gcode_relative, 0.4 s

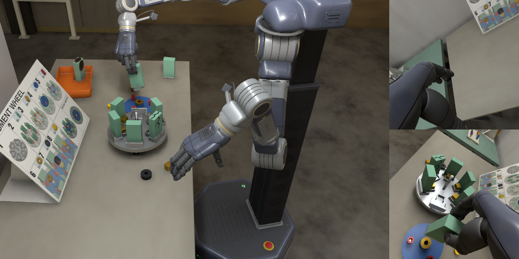R 438 -216 187, -12 3 -99, 32 95 -1, 19, tips 15 29 124, 24 63 125, 7 64 125, -10 43 56, -22 42 51. L 341 419 274, 0 0 -100, -100 0 0, 96, tips 15 12 123, 21 -106 124, 4 -106 125, -13 -107 122, -28 -104 102. Base. Camera 527 1099 987, -19 -74 -64, -98 22 4

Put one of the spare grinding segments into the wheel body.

T1 G91 G1 X8.2 Y89.6 Z4.9 A0.6 B1.6 C5.6 S4.7
T2 G91 G1 X0.0 Y0.4 Z-0.2
